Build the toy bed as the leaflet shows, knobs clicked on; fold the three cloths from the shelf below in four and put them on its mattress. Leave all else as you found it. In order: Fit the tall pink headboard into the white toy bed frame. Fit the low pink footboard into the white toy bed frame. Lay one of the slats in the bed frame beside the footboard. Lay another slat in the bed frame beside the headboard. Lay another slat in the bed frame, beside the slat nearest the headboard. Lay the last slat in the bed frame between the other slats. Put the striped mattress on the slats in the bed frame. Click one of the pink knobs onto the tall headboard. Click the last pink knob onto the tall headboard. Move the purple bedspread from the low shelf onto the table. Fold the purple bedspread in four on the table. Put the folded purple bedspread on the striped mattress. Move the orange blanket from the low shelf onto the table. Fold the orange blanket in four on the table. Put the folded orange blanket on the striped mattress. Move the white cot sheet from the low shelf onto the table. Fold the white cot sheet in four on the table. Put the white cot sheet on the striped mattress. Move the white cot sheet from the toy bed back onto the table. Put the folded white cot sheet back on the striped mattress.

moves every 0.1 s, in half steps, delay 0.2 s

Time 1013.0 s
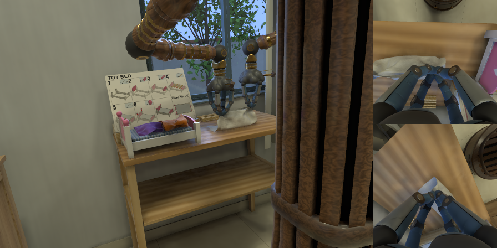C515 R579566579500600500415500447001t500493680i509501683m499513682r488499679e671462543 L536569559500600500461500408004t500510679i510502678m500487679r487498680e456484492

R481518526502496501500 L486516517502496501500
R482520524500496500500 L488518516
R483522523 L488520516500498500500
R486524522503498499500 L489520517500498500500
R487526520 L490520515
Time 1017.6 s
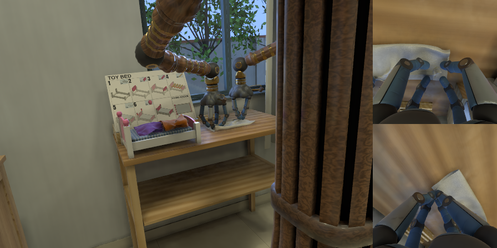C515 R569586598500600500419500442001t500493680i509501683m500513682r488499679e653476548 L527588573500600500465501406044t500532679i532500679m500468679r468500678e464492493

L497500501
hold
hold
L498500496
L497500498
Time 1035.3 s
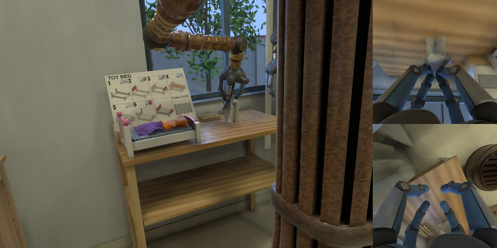C515 R617556590500600500419500442048t500466679i534500678m500535678r466500678e696454528 L549556579486594531463524411006t500512679i514499680m499487681r485500681e471477500

L495468492500504500500
L496468495500504500500
L496468495500504500500
L497472493500504500500
L496478495499504502500
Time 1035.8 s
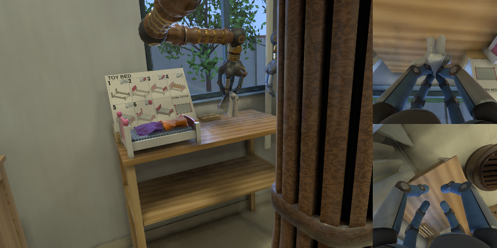C515 R617556590500600500419500442048t500466679i534500678m500535678r466500678e696454528 L548548578488594532459525412006t500512679i514499680m499487681r485500681e468472500

L496484495
L498488496500502500500
L499492497
hold
hold
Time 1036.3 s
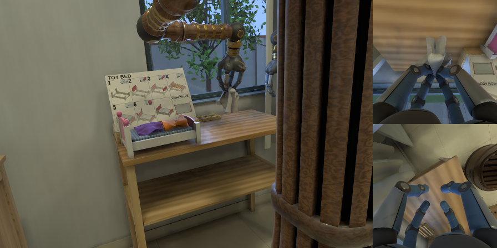C515 R617556590500600500419500442048t500466679i534500678m500535678r466500678e696454528 L547542577488594532456524414006t500512679i514499680m499487681r485500681e466470500

hold
hold
hold
hold
hold
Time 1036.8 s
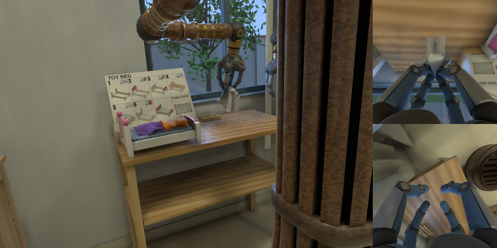C515 R617556590500600500419500442048t500466679i534500678m500535678r466500678e696454528 L548542577488594532455524414006t500512679i514499680m499487681r485500681e466469500

hold
hold
hold
L494492494500498500500
L487484491500494500500
L481478488501490498500e494488498
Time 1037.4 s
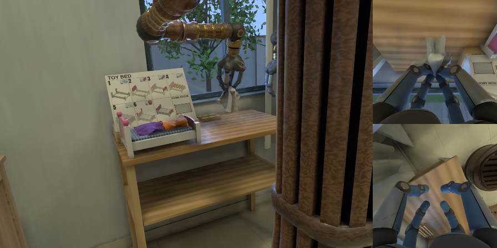C515 R617556590500600500419500442048t500466679i534500678m500535678r466500678e696454528 L547542577488594532456524414006t500512679i514499680m499487681r485500681e466469500

L479472484500488500500e488482497
L471466482500484500500
L468462480500482500500
L464458479500480500500t500487493i481501489m501522488r521500488
R499498497 L464464479499480502500t500485491i478501486m501525485r524500485
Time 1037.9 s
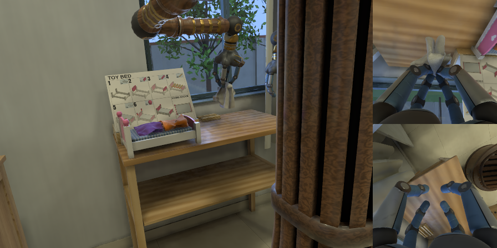C515 R617557590500600500419500442048t500466679i534500678m500535678r466500678e696454527 L541535574485594531466525409006t500512679i514499680m499487681r485500681e462466499

L464470479499480502500t500483490i475501484m501527482r527500483
L464476479500480500500t500481489i472501482m501530480r529500481e484488492
L460482477500480500500t500483490i474501484m501528482r527500483
L457486478500480500500t500485491i477501486m501525484r524500485
L457492478497480501500t500489494i484501491m501518490r518500490
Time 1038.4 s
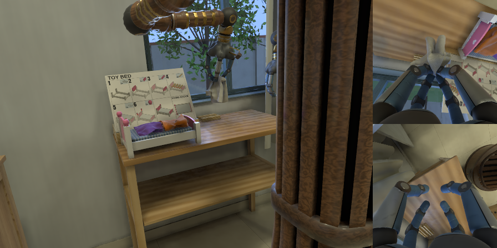C515 R617556590500600500419500442048t500466679i534500678m500535678r466500678e696454527 L531526568479594528484525405005t500512679i514499680m499487681r485500680e456462496

L456494479497480501500
L459496479500480500500e481498488
L457496478500480500500e480494487
L458494476499480502500e480482487
L457494478499480502500e479466489
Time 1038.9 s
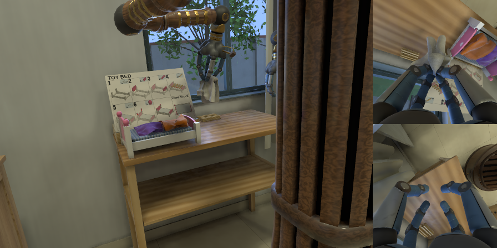C515 R617556590500600500419500442048t500466679i534500678m500535678r466500678e696454527 L521525563475594524500524403006t500513679i514499680m499487681r485500681e449462492

L457494478500480500500t500488493i482501489m500520488r519500489e476474485
L457496478500480500500t500489494i483501490m500519489r518500490e476494482
Rm500499500e494498506 L456492479500480500500e481478485
Re494504506 L457498478497480501500e481466485
L459494479500480500500t500488493i482501489m501520488r519500489e481476485
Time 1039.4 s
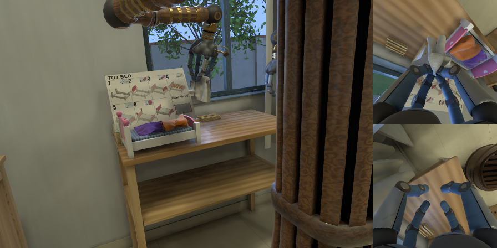C515 R617556590500600500419500442048t500466679i534500678m500535678r466500678e696453528 L508524557471594518521525405006t500513679i514499680m499487681r485500681e442457487

Re495506504 L457492478500480500500t500486492i479501487m501523486r522500487e480490483
L456494476500480500500t500489494i483501490m501519489r518500490e480500483
L455498478500480500500e480504483
L454496480500480500500e478480479
L452502479500480500500e479462477
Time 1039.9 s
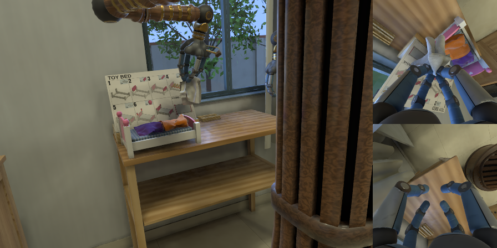C515 R617557589500600500419500442048t500466679i534500678m500534678r466500678e696454528 L497523552468594513537525410006t500513679i514499680m500487681r485500680e435452482

L452500481504480500500e479478477
L450498482506482502500t500487493i480501489m500522487r521500488e472492470
L449504479506482499500t500489494i483501490m500519489r518500490
L446506480506480499500
L447504483507480500500
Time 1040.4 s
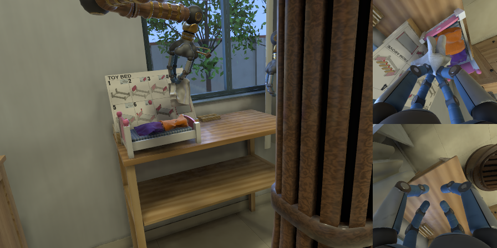C515 R617557589500600500419500442048t500466679i534500678m500534678r466500678e696454527 L483523546466593509554528420006t500513680i514499680m500487681r485500680e428446474

L448506481506482502500e474502469
L448506481506482502500
L448506481506482502500
L446508480507482500500
L445506482507482500500
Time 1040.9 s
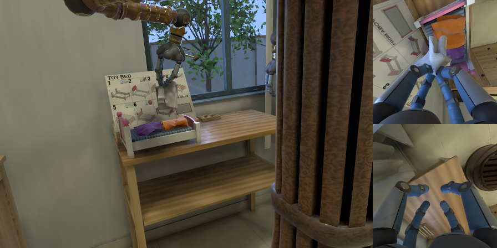C515 R617556590500600500419500442048t500466679i534500678m500534678r466500678e696454527 L470525543464593508566532432006t500513680i514500680m500487681r485500680e420447464

L445504482506480502500e478504467
L448504481506480502500e480502468
L450506482506482502500e482504469
L450506482507482500500e481510467
L453504484507484500500e485508471
